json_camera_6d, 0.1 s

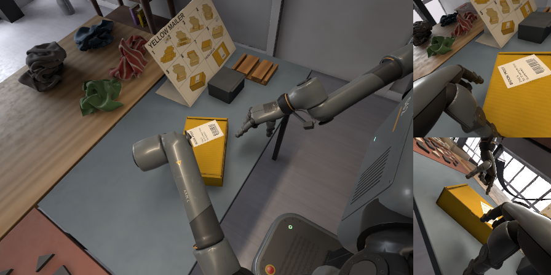R 159 -16 833, -17 55 82, -99 -8 -15, 65, tips 16 -9 123, 29 101 125, 6 44 75, -13 40 67. L -93 57 794, 40 48 78, 49 61 -62, 70, tips 17 12 122, 29 -104 124, 6 -44 75, -13 -40 67. Base. Camera 794, -10 -55 -83
{"right": {"position": [0.159, -0.016, 0.833], "rotation": [0.020, 0.833, -0.553, -0.986, -0.076, -0.149], "gripper": 0.065, "thumb": [0.016, -0.009, 0.123], "index": [0.029, 0.101, 0.125], "middle": [0.006, 0.044, 0.075], "ring": [-0.013, 0.040, 0.067]}, "left": {"position": [-0.093, 0.057, 0.794], "rotation": [0.775, -0.632, -0.005, 0.492, 0.608, -0.624], "gripper": 0.070, "thumb": [0.017, 0.012, 0.122], "index": [0.029, -0.104, 0.124], "middle": [0.006, -0.044, 0.075], "ring": [-0.013, -0.040, 0.067]}, "base": [0.000, 0.000, 0.000]}

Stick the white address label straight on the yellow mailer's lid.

{"right": {"position": [0.157, -0.006, 0.832], "rotation": [-0.024, 0.840, -0.542, -0.986, -0.109, -0.126], "gripper": 0.065, "thumb": [0.017, -0.008, 0.123], "index": [0.029, 0.101, 0.125], "middle": [0.006, 0.044, 0.074], "ring": [-0.013, 0.040, 0.067]}, "left": {"position": [-0.092, 0.059, 0.795], "rotation": [0.775, -0.631, -0.004, 0.492, 0.608, -0.623], "gripper": 0.070, "thumb": [0.017, 0.013, 0.122], "index": [0.029, -0.105, 0.124], "middle": [0.006, -0.044, 0.075], "ring": [-0.013, -0.040, 0.067]}, "base": [0.000, 0.000, 0.000]}
